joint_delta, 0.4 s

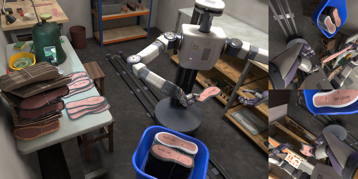R joints 77 41 -73 87 -49 79 -79, 506 -47 920, -47 88 2, 7 6 -100, 0, tips 15 36 124, 21 51 125, 4 51 125, -12 47 122, -28 49 109. L joints 77 74 -78 100 -39 79 -99, 436 230 918, -38 -92 2, -20 10 97, 40, tips 15 -19 124, 21 -74 125, 4 -74 125, -13 -74 122, -28 -77 109. Torso joints 538. Base. Camera 1415 -365 1706, -76 -4 -65, -11 99 6

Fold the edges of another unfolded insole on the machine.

R499500500499501500499500t501513496i499492497m500497498r500500500l500500500 L500498500499499501501499t500500500i500500500m500500500r500500500l500500500 B502501535
